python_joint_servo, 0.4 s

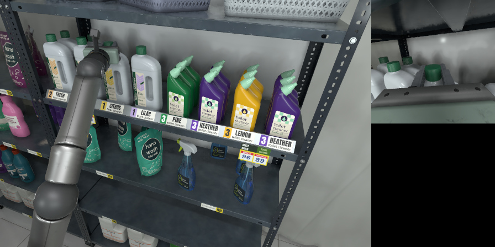R joints 76 24 107 61 -21 27 -5, 596 11 1014, 94 33 10, 33 -94 0, 34. Torso joints 320. Base. Camera -148 -537 1240, 80 25 -54, 32 -95 3
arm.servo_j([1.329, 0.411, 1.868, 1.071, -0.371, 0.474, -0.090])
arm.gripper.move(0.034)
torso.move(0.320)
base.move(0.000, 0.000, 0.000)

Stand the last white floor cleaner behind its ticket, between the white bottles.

arm.servo_j([1.344, 0.411, 1.881, 1.078, -0.370, 0.465, -0.088])
arm.gripper.move(0.001)
